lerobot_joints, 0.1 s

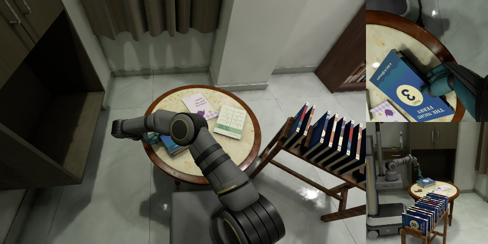R joints -24 75 42 66 -77 83 -40, 464 242 527, 48 -82 -30, -16 26 -95, 6, tips 12 32 104, 20 51 105, 5 50 106. Torso joints 269. Base. Camera 14 156 1233, 60 -3 -80, -5 -100 0
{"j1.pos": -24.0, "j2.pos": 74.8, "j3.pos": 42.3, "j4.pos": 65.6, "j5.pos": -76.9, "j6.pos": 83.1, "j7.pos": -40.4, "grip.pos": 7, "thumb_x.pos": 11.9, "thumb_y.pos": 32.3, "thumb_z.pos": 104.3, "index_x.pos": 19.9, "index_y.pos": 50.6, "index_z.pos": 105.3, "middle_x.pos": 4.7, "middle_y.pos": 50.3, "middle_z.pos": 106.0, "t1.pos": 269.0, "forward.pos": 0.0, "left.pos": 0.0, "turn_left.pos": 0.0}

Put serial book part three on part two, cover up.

{"j1.pos": -21.6, "j2.pos": 74.8, "j3.pos": 43.4, "j4.pos": 67.3, "j5.pos": -76.1, "j6.pos": 79.2, "j7.pos": -40.4, "grip.pos": 0, "thumb_x.pos": 13.9, "thumb_y.pos": 51.3, "thumb_z.pos": 95.3, "index_x.pos": 18.8, "index_y.pos": 41.5, "index_z.pos": 102.1, "middle_x.pos": 5.2, "middle_y.pos": 39.8, "middle_z.pos": 100.7, "t1.pos": 269.0, "forward.pos": -0.1, "left.pos": 0.1, "turn_left.pos": 0.0}
